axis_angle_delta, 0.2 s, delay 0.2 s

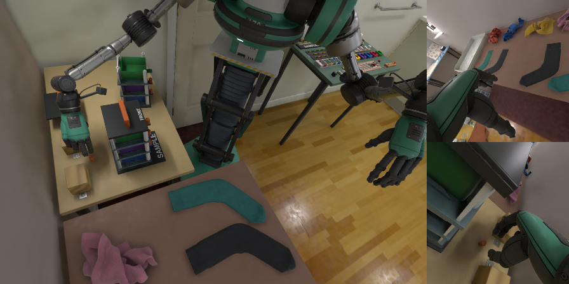R 515 -404 883, 5 -6 -100, 70 71 0, 32, tips 15 24 124, 23 70 126, 7 71 125, -10 40 66, -21 39 59. L 380 431 1175, 0 0 -100, -100 0 0, 96, tips 15 12 123, 21 -106 124, 4 -106 126, -13 -107 122, -28 -104 102. Base. Camera 829 51 1599, -60 -5 -80, -32 93 18

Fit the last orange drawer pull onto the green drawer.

right position: 0.7 0.6 -2.7; rotation: 0.03 -0.91 0.42 0.9; gripper: 3.2; thumb: 0.0 -0.1 0.0; index: 0.0 0.0 0.0; middle: 0.0 0.0 0.0; ring: 0.0 0.0 0.0; little: 0.0 0.0 0.0
left position: 0.0 0.0 0.0; thumb: 0.0 0.0 0.0; middle: 0.0 0.0 0.0
base: 0.0 0.0 0.0
